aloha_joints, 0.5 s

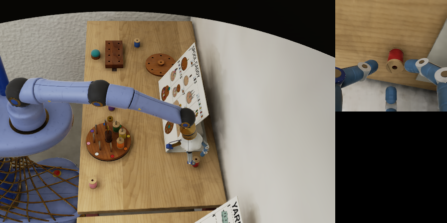R joints 19 67 14 45 -15 55 -78, 743 -166 76, 25 -6 -97, 33 94 3, 45, tips 0 -30 146, 27 16 147, -27 15 147. Torso joints 534. Base. Camera 460 -1072 1512, 10 62 -78, 99 -7 7
[0.328, 1.161, 0.242, 0.777, -0.264, 0.962, -1.368, 0.32, 0.000, -0.030, 0.146, 0.027, 0.016, 0.147, -0.027, 0.015, 0.147, 0.534, 0.000, 0.000, 0.000]

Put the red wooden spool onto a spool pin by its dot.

[0.313, 1.217, 0.239, 0.715, -0.266, 0.966, -1.367, 0.31, 0.000, -0.030, 0.146, 0.027, 0.016, 0.147, -0.027, 0.016, 0.146, 0.534, 0.000, 0.000, 0.000]
